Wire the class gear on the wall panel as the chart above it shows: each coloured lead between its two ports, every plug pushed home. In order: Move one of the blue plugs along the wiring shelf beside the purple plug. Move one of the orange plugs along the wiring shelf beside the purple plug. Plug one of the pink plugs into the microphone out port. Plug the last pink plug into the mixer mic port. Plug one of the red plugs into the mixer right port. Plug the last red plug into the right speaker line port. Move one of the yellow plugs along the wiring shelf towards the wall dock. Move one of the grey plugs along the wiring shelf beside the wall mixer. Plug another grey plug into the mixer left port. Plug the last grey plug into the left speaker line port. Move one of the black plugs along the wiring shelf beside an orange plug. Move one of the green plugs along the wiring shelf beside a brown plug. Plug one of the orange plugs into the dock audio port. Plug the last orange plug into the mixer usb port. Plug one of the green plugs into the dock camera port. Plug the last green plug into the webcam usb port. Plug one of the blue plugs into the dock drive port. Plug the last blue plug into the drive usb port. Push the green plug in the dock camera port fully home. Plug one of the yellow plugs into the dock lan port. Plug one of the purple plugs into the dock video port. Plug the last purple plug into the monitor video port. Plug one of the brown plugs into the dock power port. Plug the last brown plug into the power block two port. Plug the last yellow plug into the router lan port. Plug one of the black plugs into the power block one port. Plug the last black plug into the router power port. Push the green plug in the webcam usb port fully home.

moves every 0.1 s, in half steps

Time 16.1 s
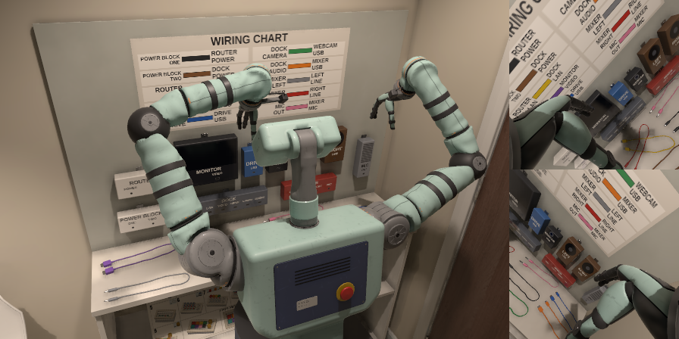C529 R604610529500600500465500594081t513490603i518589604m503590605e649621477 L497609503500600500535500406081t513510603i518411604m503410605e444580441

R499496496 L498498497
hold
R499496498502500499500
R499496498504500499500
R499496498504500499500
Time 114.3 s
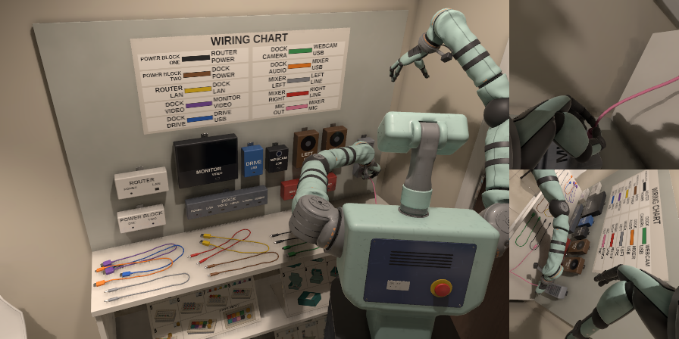C529 R626580550532585542408518534081t513490603i518589604m503590605e667586486 L622699592485591538406499465000t515468590i516457591m506464556e552647520

L490494510m500499498
L488494511
L486494512500500500500
L486494512
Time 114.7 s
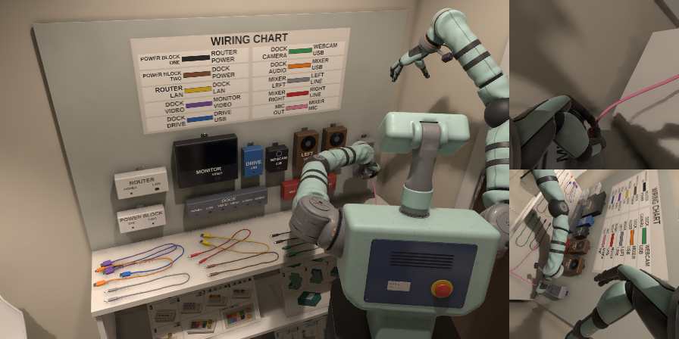C529 R627580550532585542408518534081t513490603i518589604m503590605e667586486 L621699592486591539406500466000t516468589i516457591m506463553e553648519

hold
hold
hold
L494494499t502483490i504516488m500500499
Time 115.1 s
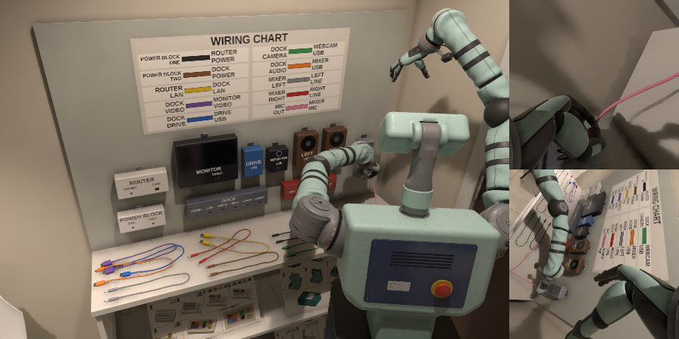C529 R627580550532585542408518534081t513490603i518589604m503590605e667587486 L621699593486591539406500466000t516468589i516457590m506463553e553648519

L500496493500500500500t501487493i502512492m500500501
L500496493t500497498i500500498m500501505
L498492494t499506501i498490501m500500505
L500482490t499509502i498487501m500501507
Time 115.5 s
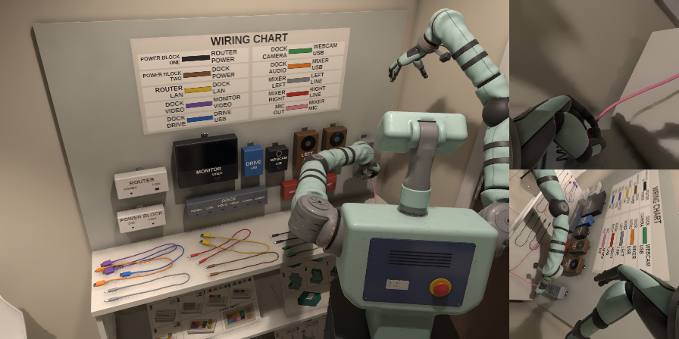C529 R626580551532585542408519534081t513490603i518589604m503590605e667586486 L621699592486591539406500466000t515469589i516454590m506463557e552648520

L503468483t499510502i498488501
L506458474t499505501i499494500m499500504
L509446467t500501500i500499500
L514430457500498500500
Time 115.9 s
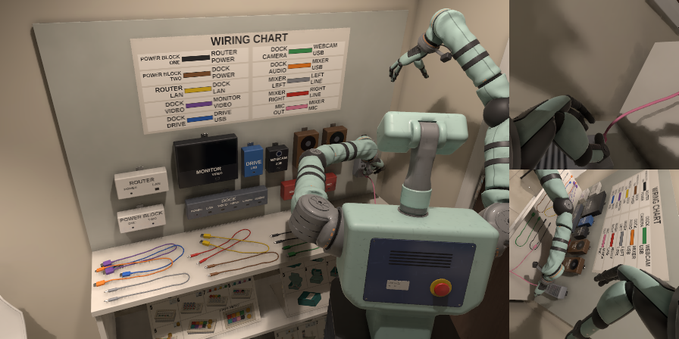C529 R626580551532585542408518534081t513490603i518589604m503590605e668586486 L623692589486591539406500466011t514477591i514444591m505464562e549642520

L517418447501494502500e492436496
L519410446504484502500
L518404451508474504500
L517400457511468505500
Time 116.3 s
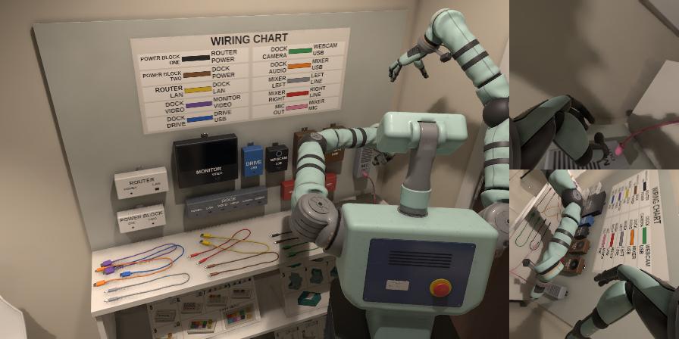C529 R626580551532585542408518534081t513490603i518589604m503590605e667587486 L626674578481590540409500457010t515476591i515444592m505463562e549625518

L516408463509470506500
L509442474505482504500
L502478489
L499494498501498502500
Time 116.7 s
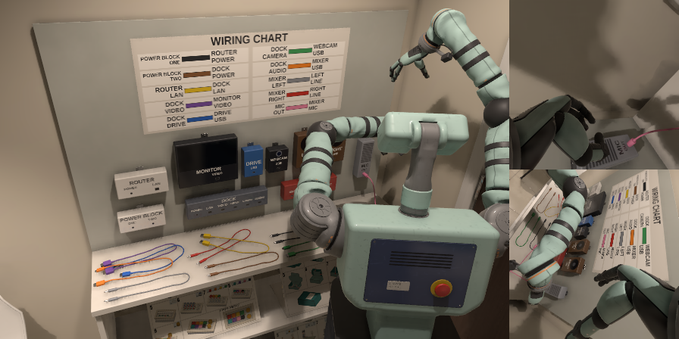C529 R626580551532585542408518534081t513490603i518589604m503590605e667587486 L629659572472587541418500443010t515476591i515444592m505463562e553616514

hold
L498498497500500500500
L495498493499498498500t500501500i500499500
L482496491498486497500
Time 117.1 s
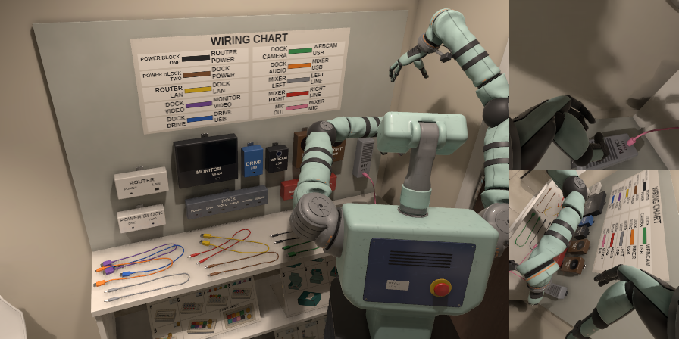C529 R626580551532585542408518534081t513490603i518589604m503590605e667587486 L629659572471587540419500441010t515477591i515444592m505463562e553616514

L464496486498472497500
L456496482498466494500
L456496482497466492500
L457496483495464493500e490476490
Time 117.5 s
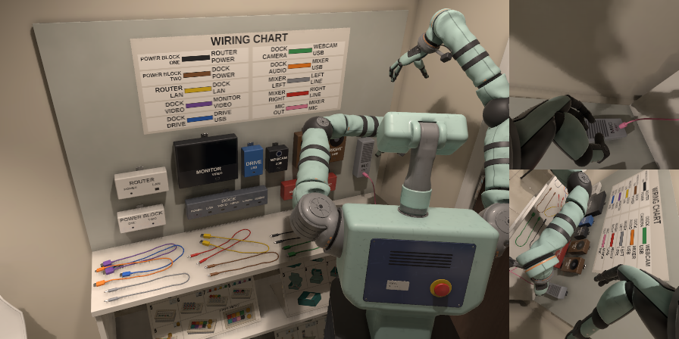C529 R626580551532585542408518534081t513490603i518589604m503590605e667587486 L621659569467588533432502426012t514477591i515443592m505463562e549611513

L457496483495464496500
L457494483495466496500
L458494481497466495500
L456498482497464495500
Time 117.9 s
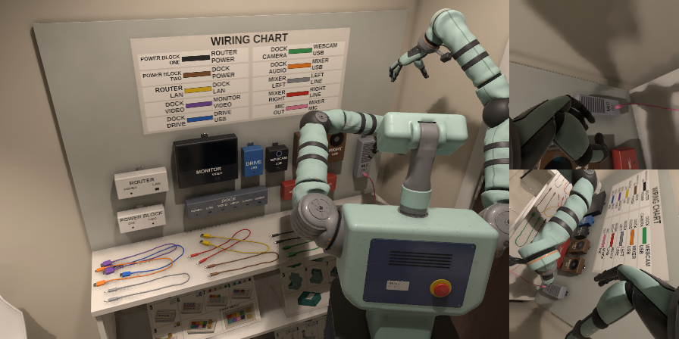C529 R626580551532585542408518534081t513490603i518589604m503590605e667587486 L611659565464591519457502410012t514477591i515443592m505463562e547606510

L453502481497464495500
L451508478497466495500
L449516475497466495500
L442532469495466496500
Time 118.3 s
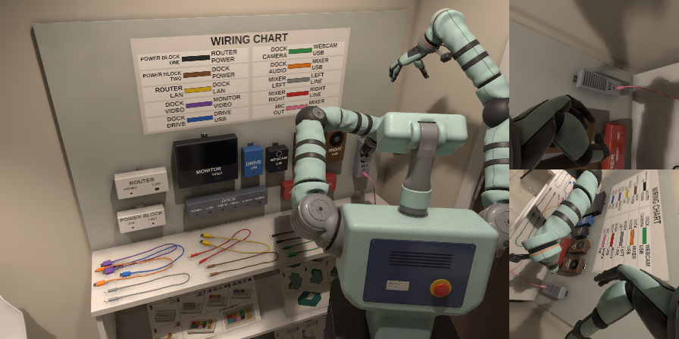C529 R626580551532585542408518534081t513490603i518589604m503590605e667587486 L600661560464593508483502402012t514477591i515443592m505463562e543602508

L438548463496468498500
L438560460497474499500
L443568459498478501500
L443572459500480500500
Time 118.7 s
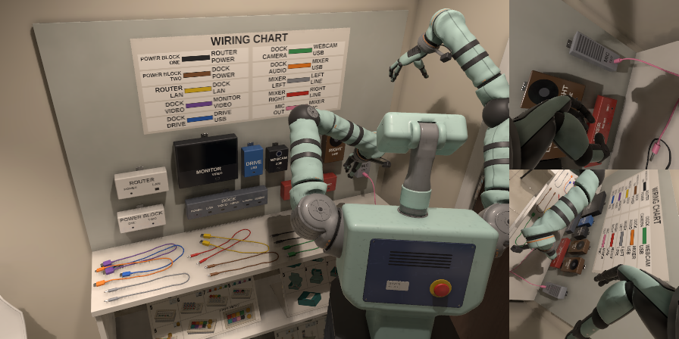C529 R626580551532585542408518534081t513490603i518589604m503590605e667587486 L587675552465594499504500400012t514477591i515443592m505463562e538601508

L443572459500482500500
L444572458498482501500
L444572461498480501500
L447576469498482501500
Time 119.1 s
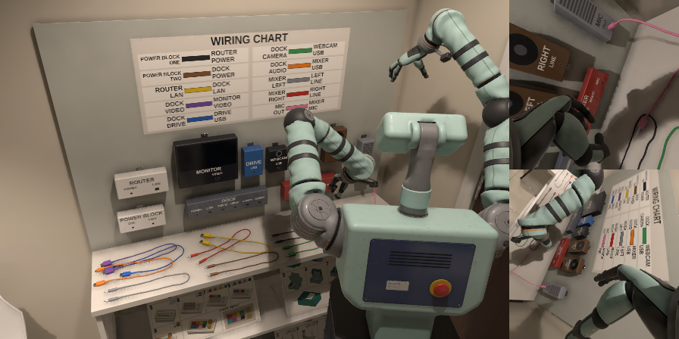C529 R626580551532585542408518534081t513490603i518589604m503590605e667587486 L574691543466594494518500402012t514477591i515443592m505463562e535604510

L454580478498484501500
L471584503500490500500
L486584529
L492576535
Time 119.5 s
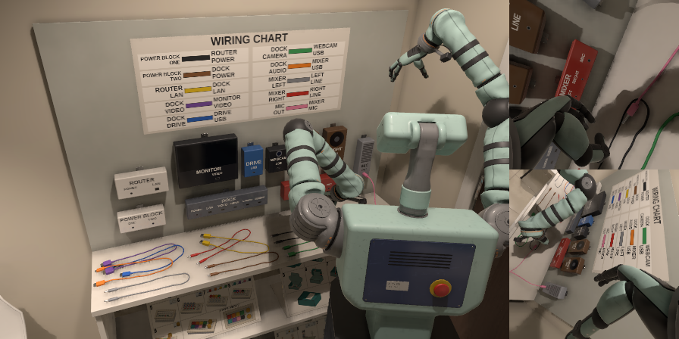C529 R626580551532585542408518534081t513490603i518589604m503590605e667587486 L567710544466594491526500403012t514477591i515443592m505463562e535616515

L497562531
L500534517
hold
hold
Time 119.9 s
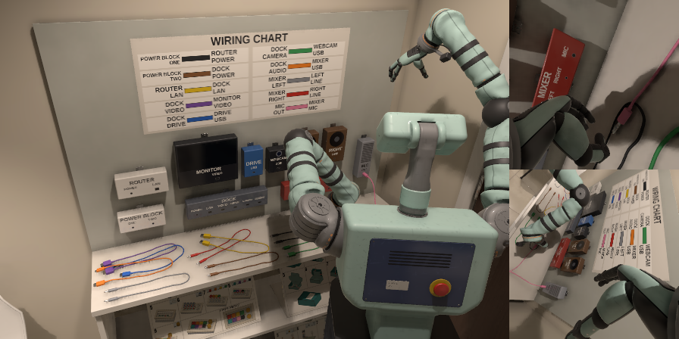C529 R626580551532585542408518534081t513490603i518589604m503590605e667587486 L566719549466594491526500403012t514477591i515443592m505463562e536624518

hold
hold
hold
L500498500
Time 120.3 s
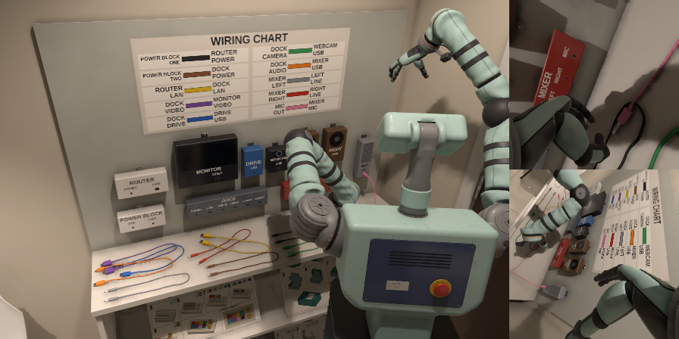C529 R626580551532585542408518534081t513490603i518589604m503590605e667587486 L567719549466594491525500403012t514477591i515443592m505463562e536624518

L501498502
hold
hold
hold
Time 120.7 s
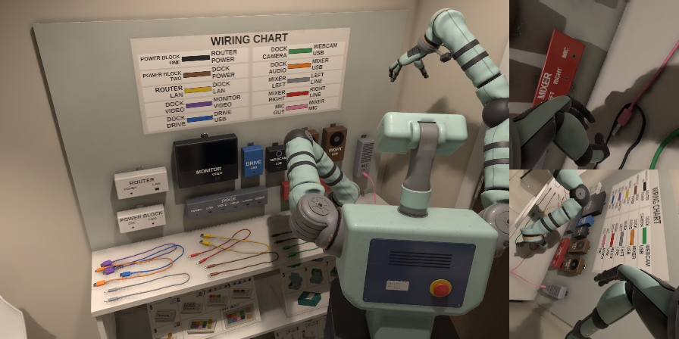C529 R626580551532585542408518534081t513490603i518589604m503590605e667587486 L567719549466594491525500403012t514477591i515443592m505463562e536624518

L519514504500504500500
L535532508500508500500
L535534508500508500500
L525528505500506500500
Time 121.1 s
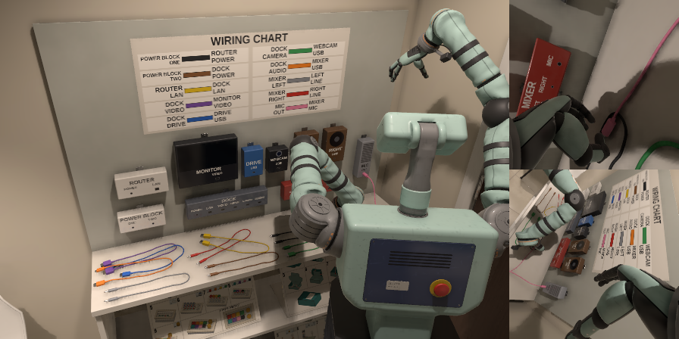C529 R626580551532585542408518534081t513490603i518589604m503590605e667587486 L572725551466594492521500402012t514477591i515443592m505463562e541630519

L513524501
L502520499
L499516498502502499500
L499512498
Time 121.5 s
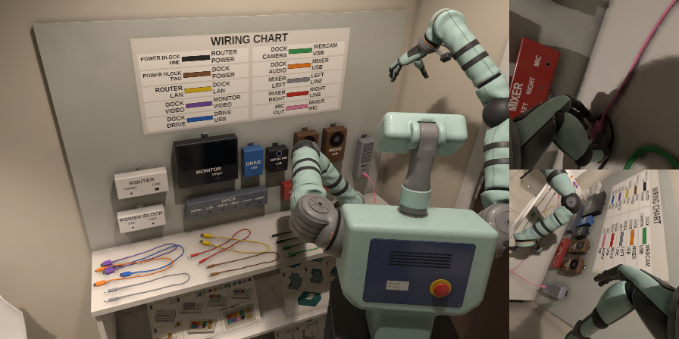C529 R626580551532585542408518534081t513490603i518589604m503590605e667587486 L574731551465594493519500402012t514477591i515443591m505463562e543634520

L499504498
L501500497500500500500
Li500500501
hold
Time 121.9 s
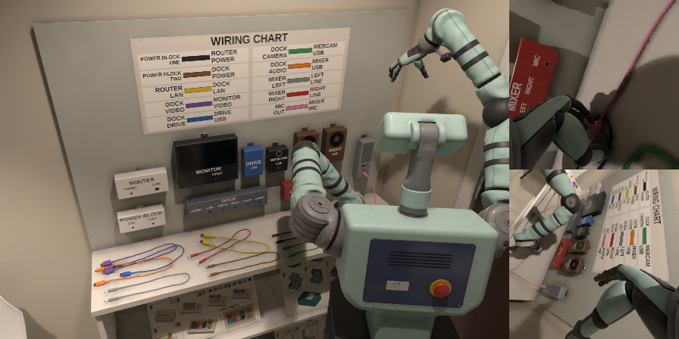C529 R626580551532585542408518534081t513490603i518589604m503590605e667587486 L574731551465594493519500402012t514477591i514443591m505463562e543635520

Lt500497500i500502501
L501498497t500495500i500504501
Li500504501
Li501505500
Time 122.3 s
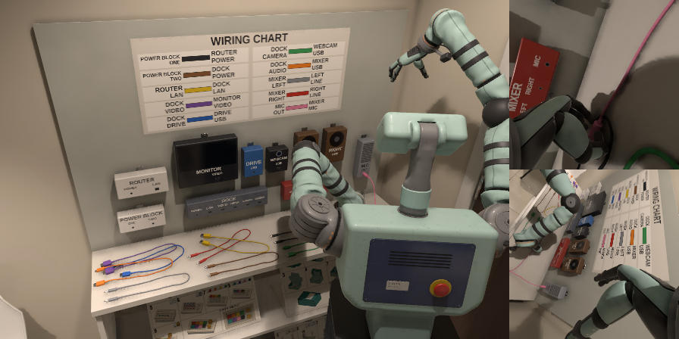C529 R626580551532585542408518534081t513490603i518589604m503590605e667587486 L574731551465594494519500402006t515473591i514445592m505463562e543635520

Li501505500
Lt500499500i501505500
Lt500499500i500505500
Lt500502500i500501500
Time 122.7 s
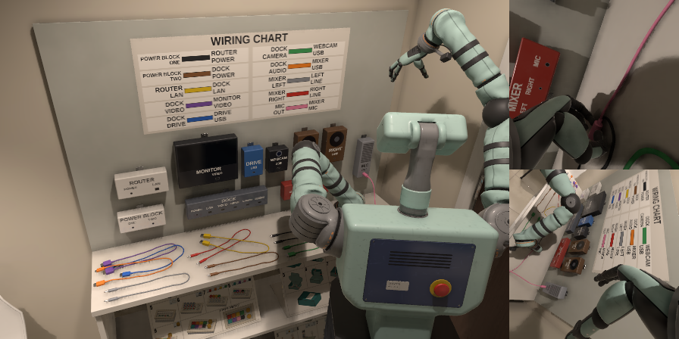C529 R626580551532585542408518534081t513490603i518589604m503590605e667587486 L574731551465594493519500402004t514473591i515449592m505463562e543635520

Lt500499498i500504498m500500499
L498498497t501495497i501506497m500500497
L498488497t501489494i502511494
L501476497t502483491i503516491m500500497
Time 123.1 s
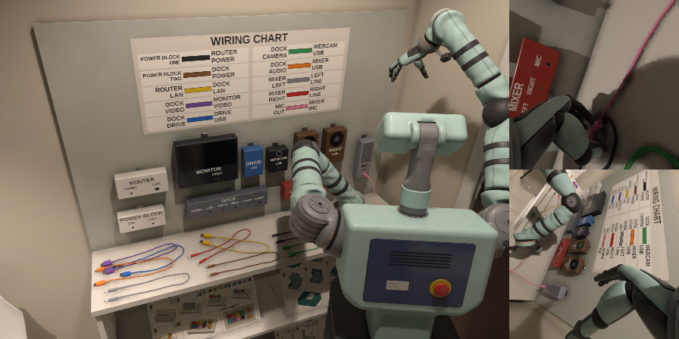C529 R626580551532585542408518534081t513490603i518589604m503590605e667587486 L574730551465594493519500402004t515473590i515450591m505463559e543634520

L501464497t502482490i503516490m500500497
L499452498i504517490
L499434498t502483490i503516490m500500497
L502420499500502500500t502487493i502512493
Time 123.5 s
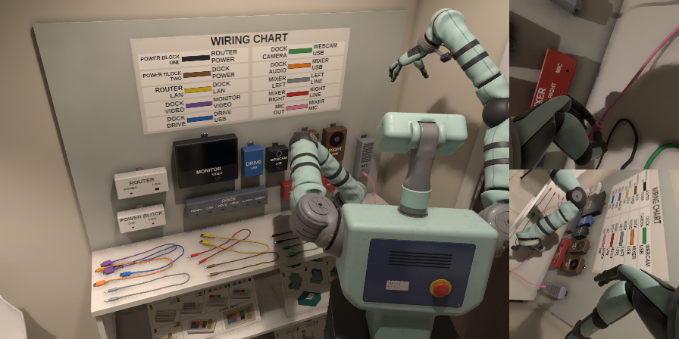C529 R626580551532585542408518534081t513490603i518589604m503590605e667587486 L574718551466594494519500402003t514473591i515451592m505463556e541626519

L514414503500508500500t501490495i502509495m501500498
L525414507498518501500t501488494i502511494m501500498
L537428511498526501500t501487493i502511493m500500498
L543442514501532502500m500499498
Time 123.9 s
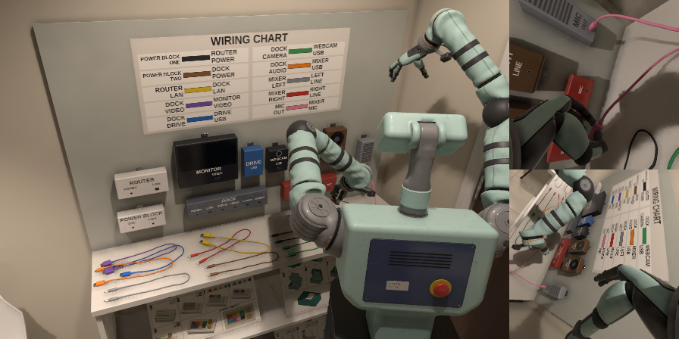C529 R626580551532585542408518534081t513490603i518589604m503590605e667587486 L580701554465594499503500400003t515473591i516451592m506463554e538616515

L547450516500534500500
L545454513500532500500i501512493
L526470506502520499500t501486492i501513491
L508488502t502485492i501514491
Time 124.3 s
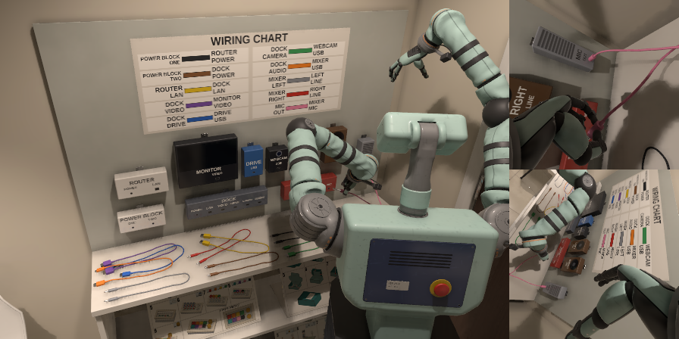C529 R626580551532585542408518534081t513490603i518589604m503590605e667587486 L588694556465593506485500401003t514472590i519451592m506462553e537613514

Li500515490
hold
Lt503486493i503514492
Lt502490495i502510494
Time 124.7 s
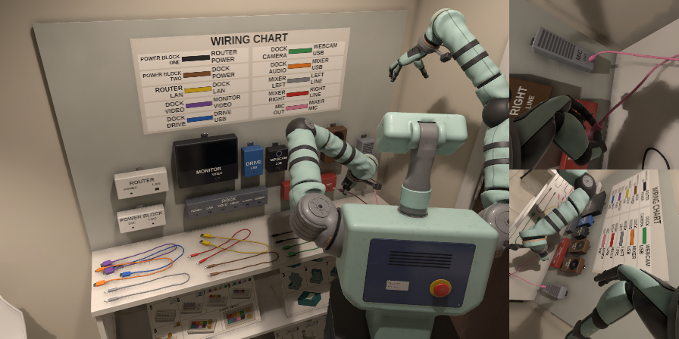C529 R626580551532585542408518534081t513490603i518589604m503590605e667587486 L588694557465594506485500401003t514472591i515451592m506462553e537613514

L498498497
hold
L499498496
hold
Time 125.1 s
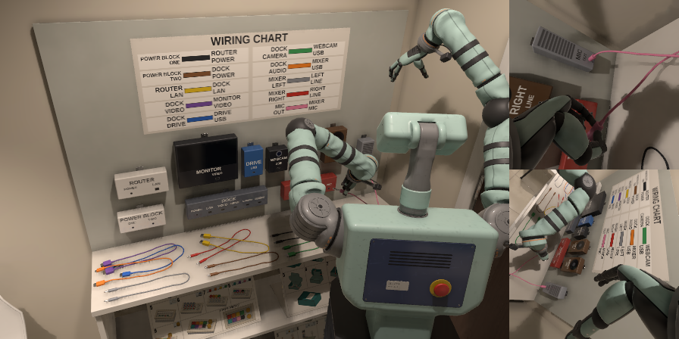C529 R626580551532585542408518534081t513490603i518589604m503590605e667587486 L588694556465594506485500401003t514472591i515451592m506462553e537613514

hold
hold
L501496497499516498500
L501496497498530497500
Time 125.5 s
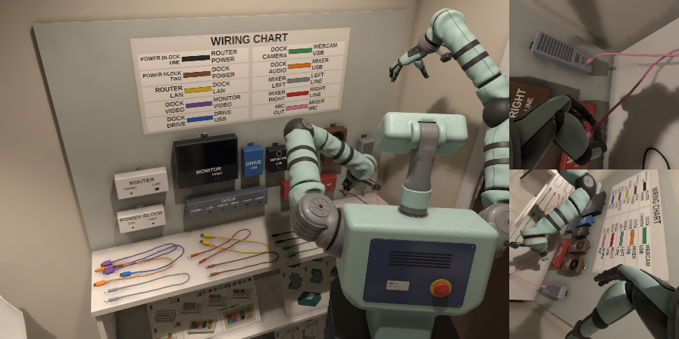C529 R626580551532585542408518534081t513490603i518589604m503590605e667587486 L588694556466594508477500403003t514472591i515451592m506462553e535614514

L501496497497534495500
L501496497497536495500
L501496497495536496500t502489494i503511493
L502496499495534496500t502487493i503513492
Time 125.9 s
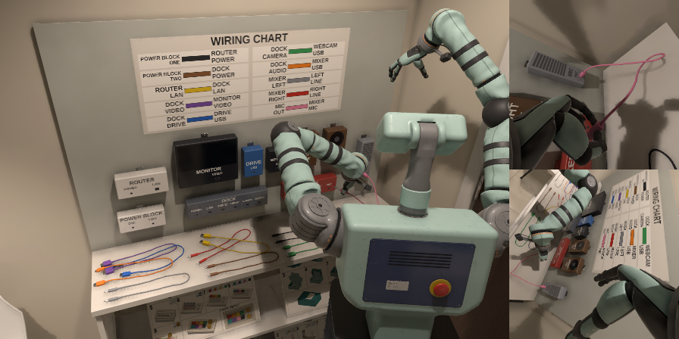C529 R626580551532585542408518534081t513490603i518589604m503590605e667587486 L589694556471595513454498411003t514472590i517451592m506462553e526617514

L503496498495534493500
L501498497495536493500t502486493
L501496497497536495500t503484492i502515490e469512494
L502498499497534495500t503482490i504516489
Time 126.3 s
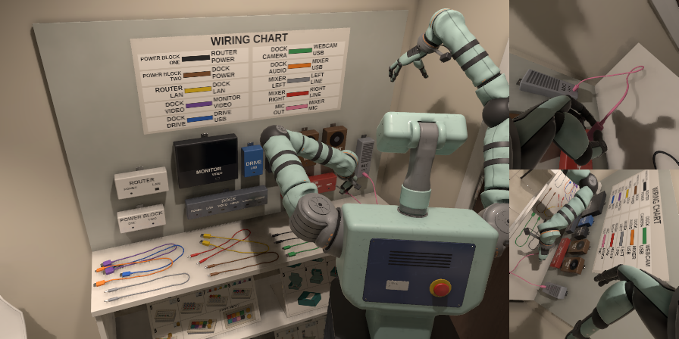C529 R626580551532585542408518534081t513490603i518589604m503590605e667587486 L589694556479596516432497427003t514472591i515451592m506462553e518619513

L502498499495534493500
L501498497494534495500t502482489i504517488
L502496499497534495500i504518487
L503498501497536495500
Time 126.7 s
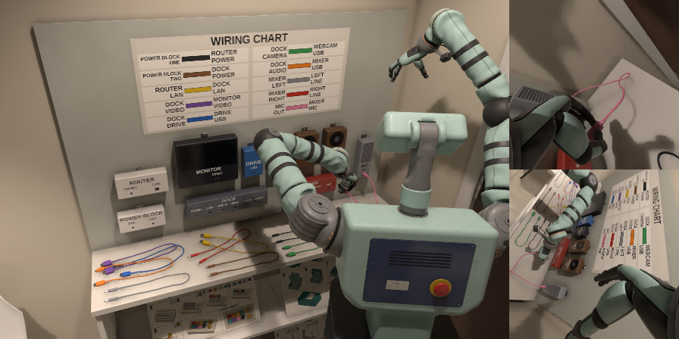C529 R626580551532585542408518534081t513490603i518589604m503590605e667586486 L590694557488598518413498450002t515472591i515451592m506462553e512621512

L496504512497534495500t502482489
L490510528497528495500
L483518543498516497500
L481522550500506500500
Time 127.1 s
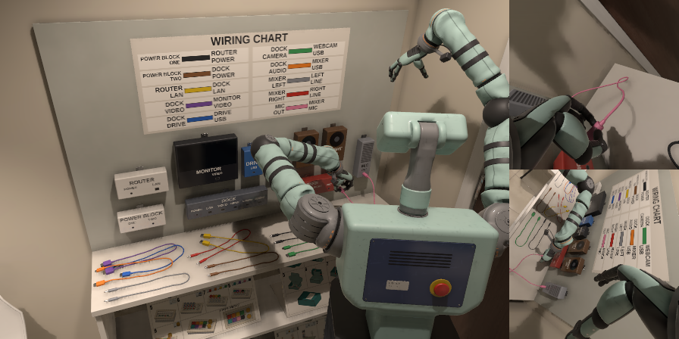C529 R626580551532585542408518534081t513490603i518589604m503590605e667586486 L588697564494598517406500465002t515472591i516451592m506462553e510627513

L487514531
L496502508
hold
hold
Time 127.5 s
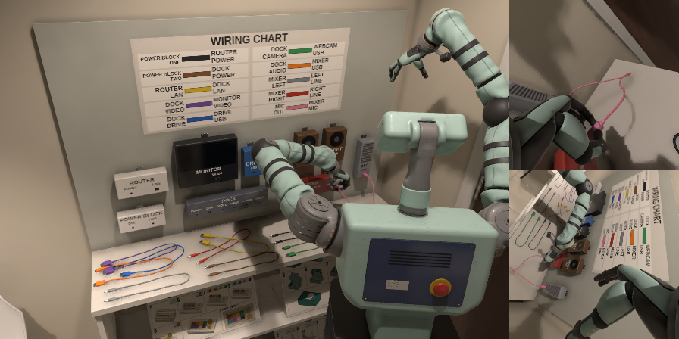C529 R626580551532585542408518534081t513490603i518589604m503590605e667586486 L587699567493598517406500466002t515472591i516451592m506462553e511630514

hold
hold
hold
L503496498
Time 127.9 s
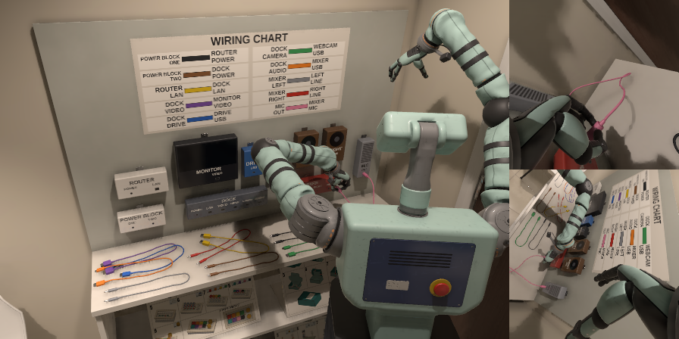C529 R626580551532585542408519534081t513490603i518589604m503590605e667586486 L587699567493598517406500465002t515472591i516451592m506462553e511630514

hold
hold
hold
hold
L498518504
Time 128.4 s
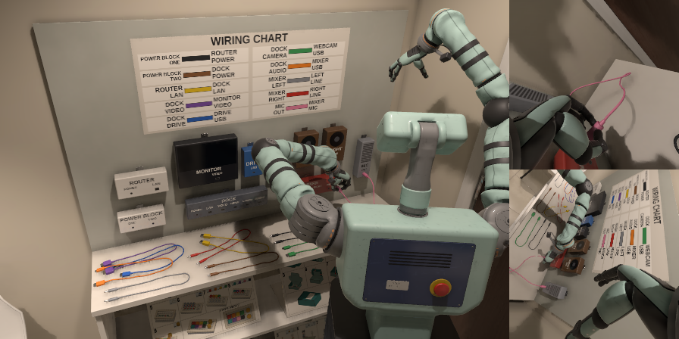C529 R626580551532585542408518534081t513490603i518589604m503590605e667586486 L587699568493598517406500465002t515472591i516451592m506462553e511630514

L495538511503502501500e511526509
L495542513
L495536513503500501500
L495526511
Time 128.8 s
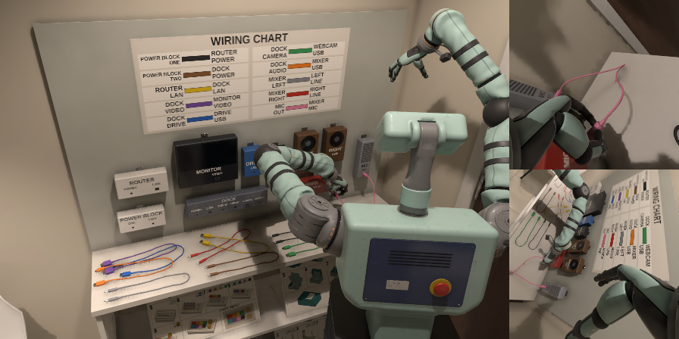C529 R626580551532585542408519534081t513490603i518589604m503590605e667586486 L586708571493598519406500466002t515472591i516451592m506462553e513636515

L495516511
L495508511
L496502508
L498500504
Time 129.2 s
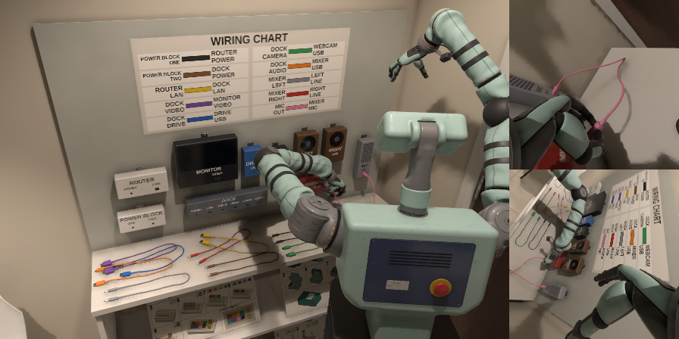C529 R626580551532585542408518534081t513490603i518589604m503590605e668586486 L585710573493598519406500466002t515472591i516451592m506462553e513639516

hold
L501496497
hold
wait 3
L500496500
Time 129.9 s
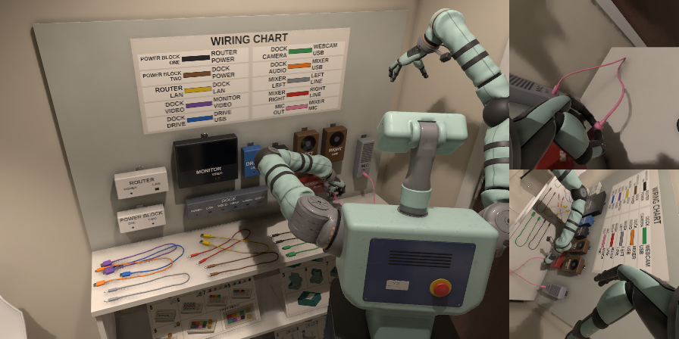C529 R626580551532585542408518534081t513490603i518589604m503590605e668586486 L585711574493598519406500466002t515472591i516451592m506462553e513639516

L499496503
L499496503503500501500
L498496501
L498496501
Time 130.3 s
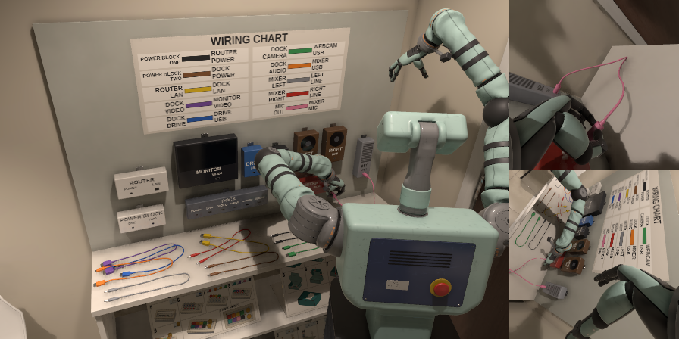C529 R626580551532585542408518534081t513490603i518589604m503590605e668586486 L584710575493598520406500466002t515472591i516451592m506462553e513640516

L498498501
L500498500
hold
hold
Lt500483490i503517488
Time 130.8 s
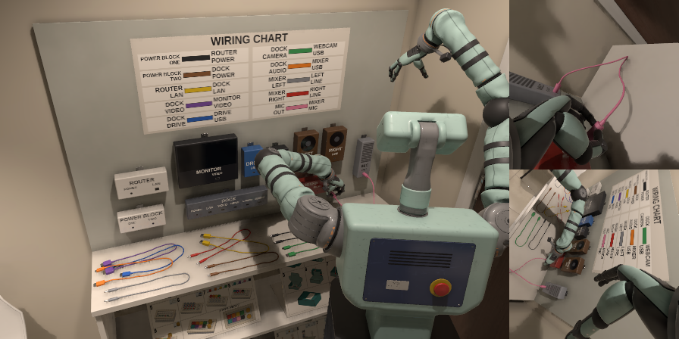C529 R626580551532585542408518534081t513490603i518589604m503590605e668586486 L584711576493598520406500466002t515472591i516451592m506462553e513640516

L499494496508506504500t500485492i503515490
L499492496516512509500t500487493i503514491
L501490497517508508500t499488494i502513492
L502488496518504505500t500489494i503512492
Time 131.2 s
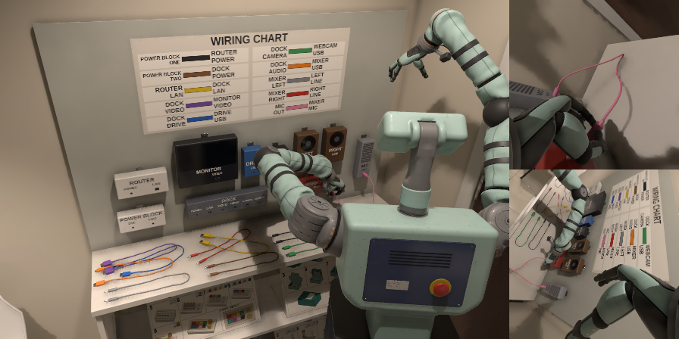C529 R626580551532585542408519534081t513490603i518589604m503590605e667586486 L584710576490595529404499471003t515472591i515451592m506462553e513638516

L501486494517502503500e502480499
L501486497515500504500i502511493e504480499
L500490500512500504500t499489494
L499492503508500502500
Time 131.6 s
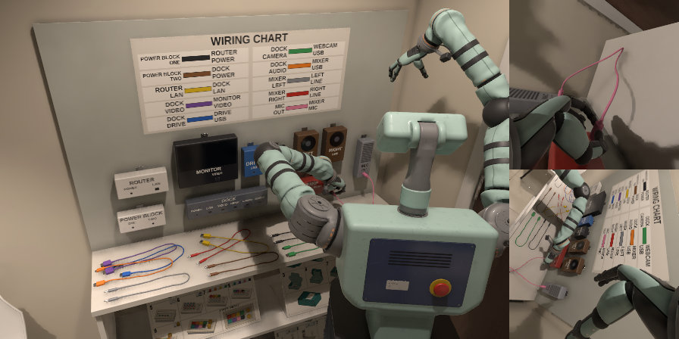C529 R626580551532585542408518534081t513490603i518589604m503590605e667587486 L583708576488591540404500471004t516473591i520452592m506462553e513635515

L499494503i497508495
L501496504i496506496
L502498506
L498498508t500489495i500509495
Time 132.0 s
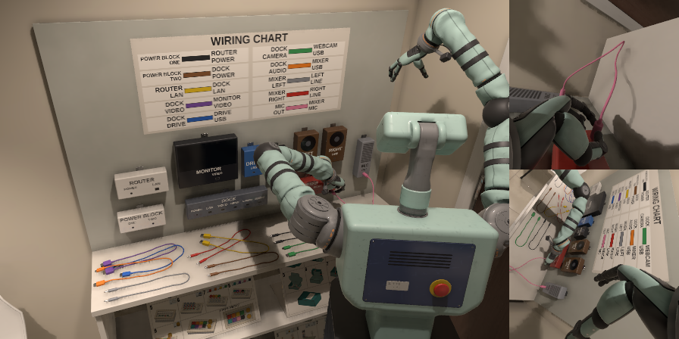C529 R626580551532585542408518534081t513490603i518589604m503590605e667587486 L583707578488590541404500472004t514474591i517452591m506462553e513635515

L496498508i500509495
L494498509
L496498508
L496498508
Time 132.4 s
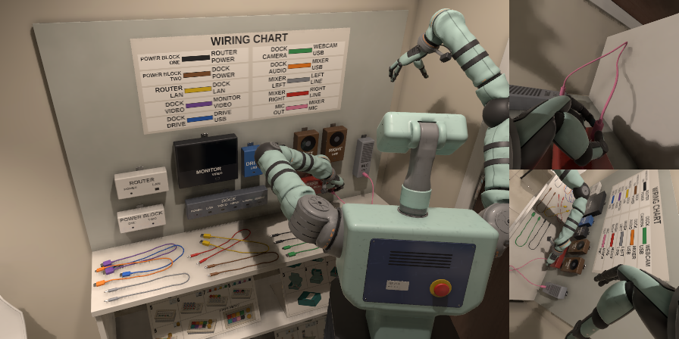C529 R626580551532585542408518534081t513490603i518589604m503590605e667587486 L583707579488590541404500472004t515474591i515452591m506462553e513635515

L496498505
hold
hold
L499498498
